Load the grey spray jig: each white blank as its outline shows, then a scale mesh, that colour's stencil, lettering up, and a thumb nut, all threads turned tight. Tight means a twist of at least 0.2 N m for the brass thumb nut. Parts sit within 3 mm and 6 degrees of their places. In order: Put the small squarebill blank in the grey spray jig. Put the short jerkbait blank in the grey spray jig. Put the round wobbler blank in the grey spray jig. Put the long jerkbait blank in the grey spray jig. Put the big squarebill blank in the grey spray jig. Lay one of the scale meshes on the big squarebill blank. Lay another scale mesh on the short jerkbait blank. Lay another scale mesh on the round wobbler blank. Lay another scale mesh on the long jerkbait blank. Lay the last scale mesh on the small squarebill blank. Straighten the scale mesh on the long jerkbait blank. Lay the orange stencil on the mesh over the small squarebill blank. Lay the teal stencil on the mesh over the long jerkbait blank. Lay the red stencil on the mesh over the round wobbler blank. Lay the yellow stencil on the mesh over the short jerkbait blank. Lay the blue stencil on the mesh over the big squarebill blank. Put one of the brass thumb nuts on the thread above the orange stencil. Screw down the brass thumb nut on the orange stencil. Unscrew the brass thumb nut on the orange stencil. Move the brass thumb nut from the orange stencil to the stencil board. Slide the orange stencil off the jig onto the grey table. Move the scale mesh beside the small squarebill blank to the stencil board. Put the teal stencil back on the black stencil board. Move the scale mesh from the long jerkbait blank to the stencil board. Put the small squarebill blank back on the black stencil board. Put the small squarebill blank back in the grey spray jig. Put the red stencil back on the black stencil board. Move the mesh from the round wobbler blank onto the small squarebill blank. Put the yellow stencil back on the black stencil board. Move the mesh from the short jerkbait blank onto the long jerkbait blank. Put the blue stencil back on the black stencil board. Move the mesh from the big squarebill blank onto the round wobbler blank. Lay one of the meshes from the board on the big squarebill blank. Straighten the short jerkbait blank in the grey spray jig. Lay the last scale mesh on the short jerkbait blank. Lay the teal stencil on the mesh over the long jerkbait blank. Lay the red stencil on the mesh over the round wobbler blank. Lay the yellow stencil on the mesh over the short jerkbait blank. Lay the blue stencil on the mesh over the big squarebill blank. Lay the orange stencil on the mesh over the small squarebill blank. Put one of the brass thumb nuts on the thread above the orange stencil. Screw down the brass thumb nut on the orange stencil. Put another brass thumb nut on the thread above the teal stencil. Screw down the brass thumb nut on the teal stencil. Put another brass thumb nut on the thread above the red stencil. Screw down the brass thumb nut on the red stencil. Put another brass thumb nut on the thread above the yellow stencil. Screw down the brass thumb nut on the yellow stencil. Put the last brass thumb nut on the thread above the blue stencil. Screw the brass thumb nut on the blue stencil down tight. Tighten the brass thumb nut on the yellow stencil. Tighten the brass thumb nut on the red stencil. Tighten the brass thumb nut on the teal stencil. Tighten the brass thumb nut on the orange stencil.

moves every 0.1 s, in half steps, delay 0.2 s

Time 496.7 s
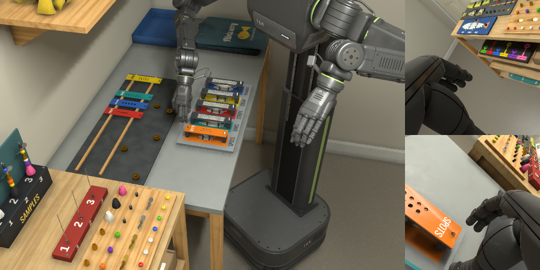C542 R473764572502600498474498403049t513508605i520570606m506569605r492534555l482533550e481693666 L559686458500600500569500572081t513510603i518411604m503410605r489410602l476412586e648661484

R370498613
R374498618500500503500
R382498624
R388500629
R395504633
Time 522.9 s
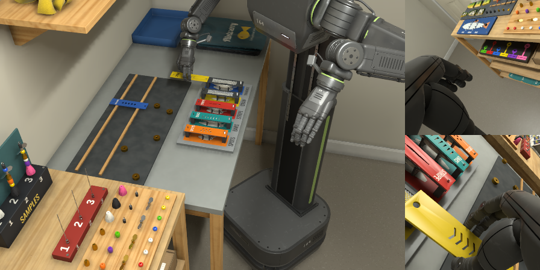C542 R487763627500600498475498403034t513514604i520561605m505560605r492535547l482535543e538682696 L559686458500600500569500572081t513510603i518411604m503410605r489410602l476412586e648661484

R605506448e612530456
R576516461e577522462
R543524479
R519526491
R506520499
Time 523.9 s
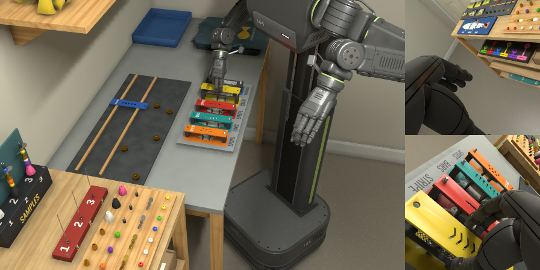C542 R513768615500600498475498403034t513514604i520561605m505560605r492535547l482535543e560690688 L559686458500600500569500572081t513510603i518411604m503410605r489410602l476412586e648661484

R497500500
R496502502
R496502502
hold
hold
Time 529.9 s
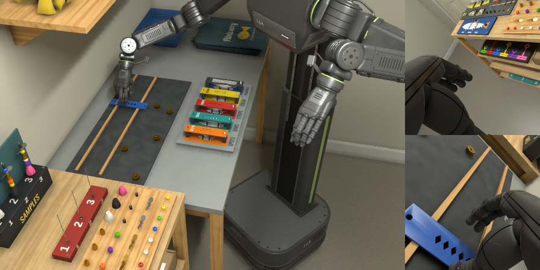C542 R419773611499600498475498403049t513509605i520570605m505570606r492534555l482533550e489709658 L559686458500600500569500572081t513510603i518411604m503410605r489410602l476412586e648661484

R499528502
R500528500
R502526501
R502522501
R502516501
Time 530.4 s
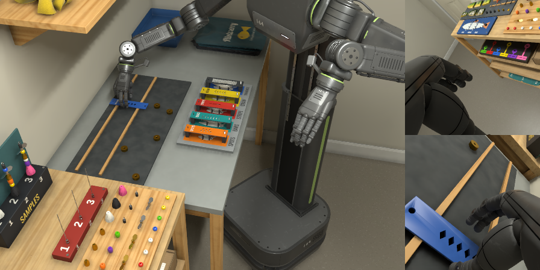C542 R418779611500600498475498403049t513509605i520570605m505570606r492534555l482533550e488710654 L559686458500600500569500572081t513510603i518411604m503410605r489410602l476412586e648661484

R502510501t500503500i500497500m500497500
R502504501500502500500t500505500i500495500m500495500
R502500501498502499500m500495500
Rt500504500i500495500m500494500
Rt500504500i500494500m500494500
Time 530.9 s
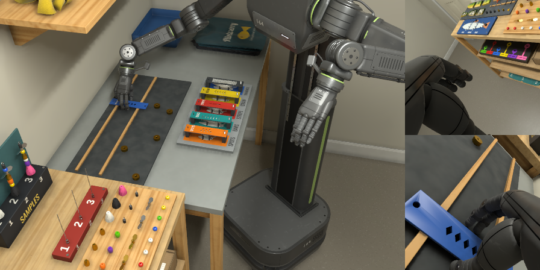C542 R419781611500600498474498403041t513512605i520566605m505566606r492534555l482533550e488711653 L559686458500600500569500572081t513510603i518411604m503410605r489410602l476412586e648661484

Rt500504500m500494500
Rt500499500i500494500m500499500
Rt500504500i499498500m500498499l500500499
Rt500510498i499497499m500496498r500500498l500500498
Rt501515498i499496499m500494498
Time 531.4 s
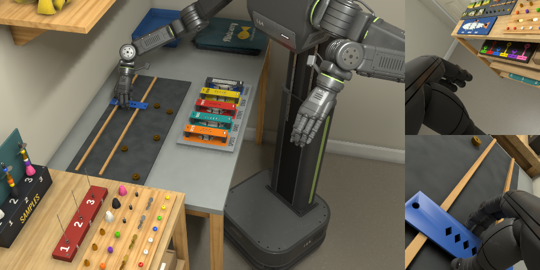C542 R419781611501600498474498404036t513512605i520560606m505561606r492534555l482533550e488711653 L559686458500600500569500572081t513510603i518411604m503410605r489410602l476412586e648661484

Rr500500497l500500498
R502492501i500493499m500493498l501500498
R502478501t501513498r500500498
R508458503r500500498l500500498
R522436507
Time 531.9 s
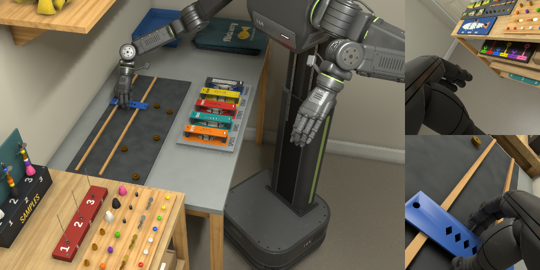C542 R419780611501600498474498404034t513515605i520561606m505561605r492534552l483533547e488710653 L559686458500600500569500572081t513510603i518411604m503410605r489410602l476412586e648661484

R551426515r500500498l500500498
R589428523
R623442528r500500498l500501498
R644460531500498497500
R654474534
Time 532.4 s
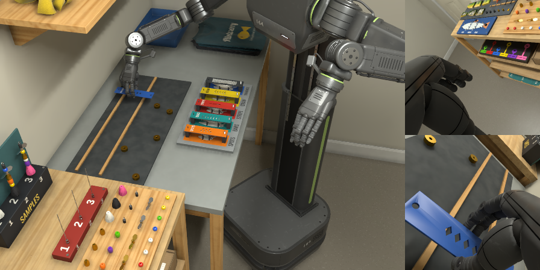C542 R431766614500600498473498404034t513515605i521561606m505561605r492534549l482534545e498705671 L559686458500600500569500572081t513510603i518411604m503410605r489410602l476412586e648661484

R656486535r499501499l500501499
R656494538
R656498538
R655498539
R655498539r500501499e651468521
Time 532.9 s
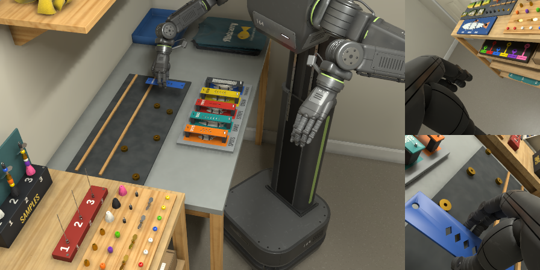C542 R463763622501600498474498403034t513515605i521561606m505561605r491535548l482535543e522696688 L559686458500600500569500572081t513510603i518411604m503410605r489410602l476412586e648661484

R655498539e679486490
R655500539e701498456
R653500538e705494427
R649500537e695484407
R631504531501498498500e667486392
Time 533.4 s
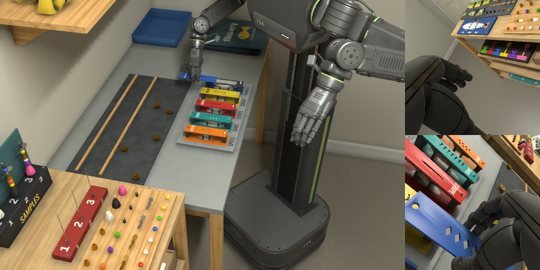C542 R496763630501600498474498403034t513515605i521561606m505561605r491535547l482535543e560693686 L559686458500600500569500572081t513510603i518411604m503410605r489410602l476412586e648661484

R604512524e627494395
R570520516e579502416
R538528508e538510448
R514526505
R503518502
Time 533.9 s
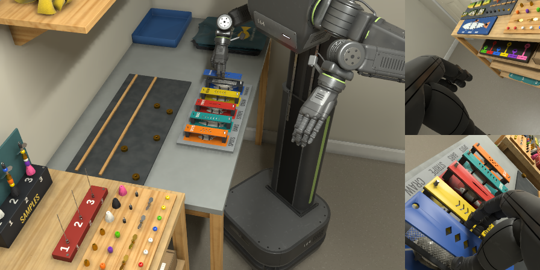C542 R517765635501600498475498403034t513515605i521561606m505561605r491535547l482535543e585691667 L560686458500600500569500572081t513510603i518411604m503410605r489410602l476412586e648661484

hold
hold
hold
hold
hold
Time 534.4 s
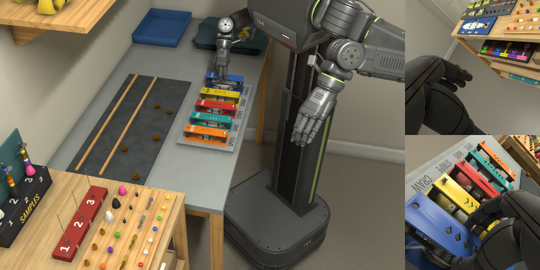C542 R517767635501600498475499403034t513515605i521561606m505561605r491535547l482535543e586692666 L560686458500600500569500572081t513510603i518411604m503410605r489410602l476412586e648661484

R496500502
hold
R496502502
hold
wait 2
R500502500497502500500
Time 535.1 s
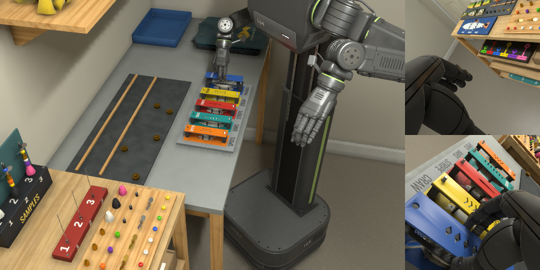C542 R517767635501600498475499403034t513515605i521561606m505561605r491535547l482535543e585693666 L560686458500600500569500572081t513510603i518411604m503410605r489410602l476412586e648661484

R500506500
R500508500
R500510500
R499512502t502513498m499493499r500501500
R499514502
R499514502
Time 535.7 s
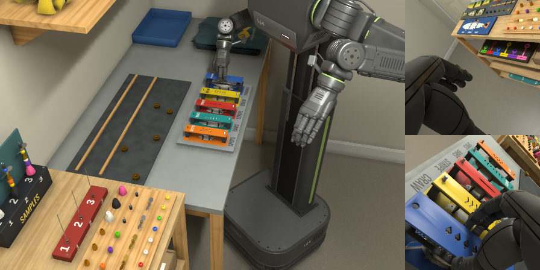C542 R517769635501600497474497403034t513515605i521561606m505561605r491535547l482535543e585694666 L560686458500600500569500572081t513510603i518411604m503410605r489410602l476412586e648661484

R499514502
R499514502
R497514500t500508499i499497499m500497499
R497510500500502497500t499494501i500504501m500505501r500499503l501498502
Rt498489501i501507501m500508501
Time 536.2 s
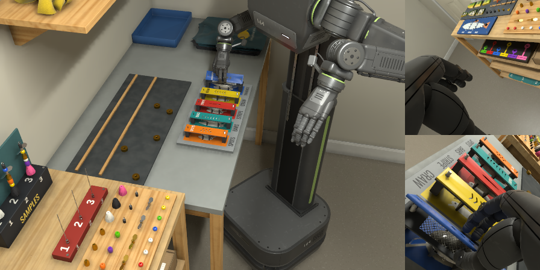C542 R517772635501600497474497403017t515526603i520555605m505555604r492536547l482535543e584695666 L560686458500600500569500572081t513510603i518411604m503410605r489410602l476412586e648661484

Rt499488502i501507501m500507501r500499502l500499502
Rt499488502i500505500m500507501r500500501
Rt499489501i500504500m500504500
Rt499485501i500506500m500506500r500500501l500500501
R500508503498500499500t498483501i500506500m501506500r500500502l501499502
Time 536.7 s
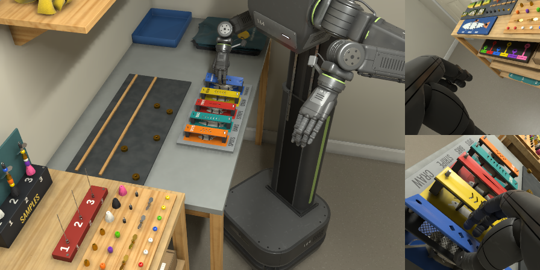C542 R517772635502600497474498404030t514521604i520563606m505563606r492535550l482533545e584695666 L560686457500600500569500572081t513510603i518411604m503410605r489410602l476412586e648661484

Rt499486500l501499502
Rt499501500i500499500m501499500r500499505l500500504
R499490502t500505500r500499504l500500503
R499476502t500511500i499496500m500496499r500499501l500500501
R492464494t500504500i500497500m500497500r500500501l500500501
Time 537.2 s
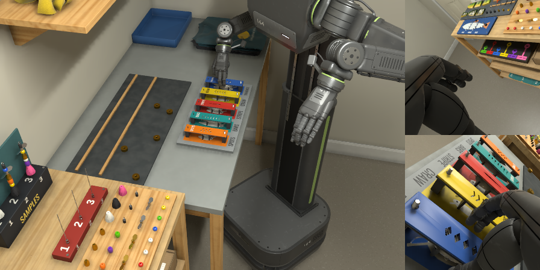C542 R517773635503600497474497404050t512506605i520568606m506568606r492534554l482533549e584695666 L559686458500600500569500572081t513510603i518411604m503410605r489410602l476412586e648661484

R479454482t500500499i500499500m500499500
R454456458t500504500i500497500m500497500r500500501l501500500
R425466433500502500500t500502500i500500499m499500500
R402480413500504500500t500505500i500498500m500498500r500500499e413568520
R390490400502506501500t500499500i500501500m500501500r500499500e386576523
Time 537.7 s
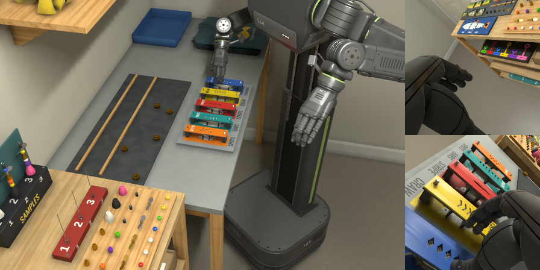C542 R512765631503600497474498404039t513513604i520564606m506564605r492534556l482533550e581697667 L560686458500600500569500572081t513510603i518411604m503410605r489410602l476412586e648661484

R385496396500506503500t500499500r500499500
R384498395500506503500r500500501l500500501
R383498392499506502500
R383496392499506502500r500501500e363578449
R383498392500506503500e360564444
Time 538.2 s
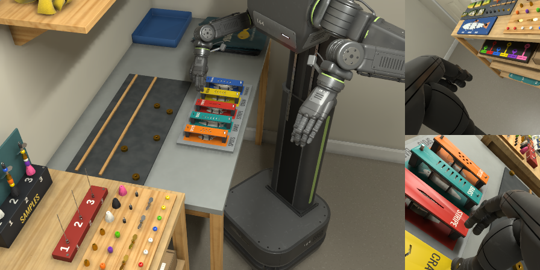C542 R489763609502600498470499405039t513514604i520565605m505565605r492533556l483533550e555716666 L559686458500600500569500572081t513510603i518411604m503410605r489410602l476412586e648661484

R385498393500508503500e355544448
R385498393502508501500e360534434
R385498393502508501500e370526417
R385498393500506503500e383518399
R386498392499506502500e392508391
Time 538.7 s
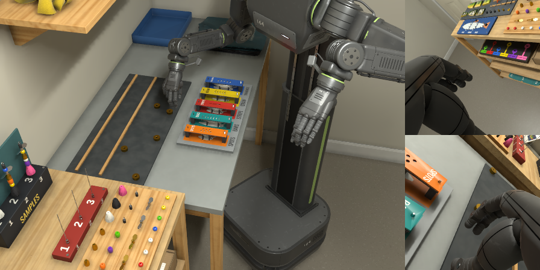C542 R465763585502600499465499406039t513513604i520565605m505565605r492534556l482533550e525726652 L559686458500600500569500572081t513510603i518411604m503410605r489410602l476412586e648661484

R386498392499506502500e398498385
R388498393499506502500
R388502393500506503500
R389508394
R403522406
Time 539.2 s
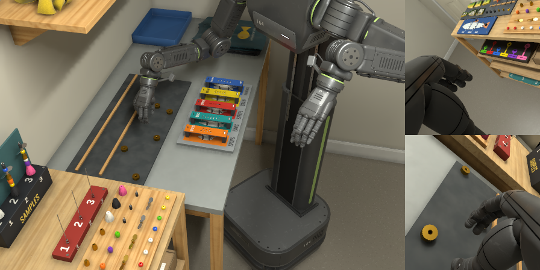C542 R440763562502600499461500408039t513513604i520565605m505565605r492534556l482533550e502725627 L559686457500600500569500572081t513510603i518411604m503410605r489410602l476412586e648661484

R424538424499502502500e430446414
R452546450e451458442
R476548475e473472465
R493536492
hold
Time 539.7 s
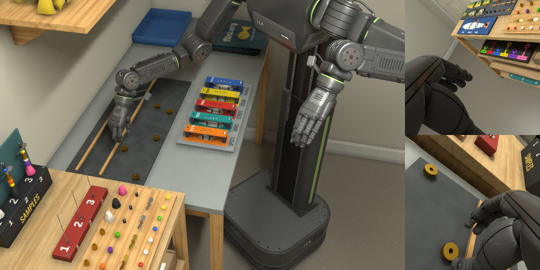C542 R422769544501600500459500409039t513513604i520565605m505565605r492534556l482533550e488716610 L559687457500600500569500572081t513510603i518411604m503410605r489410602l476412586e648662484

R502508501
hold
hold
hold
hold
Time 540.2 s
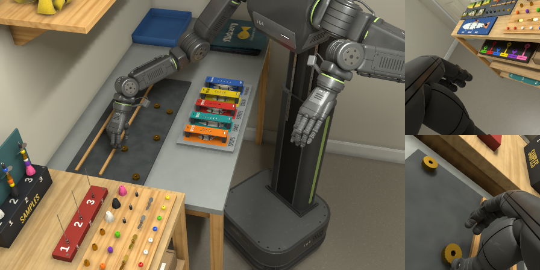C542 R422773544501600499459500409039t513513604i520565605m505565605r492534556l482533550e487715609 L559686457500600500569500572081t513510603i518411604m503410605r489410602l476412586e648661484

hold
R504498505
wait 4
Rt500497501i499504501m499495498
Rt500489501i497512501m499485489
Rt500485501i495519500m499475474
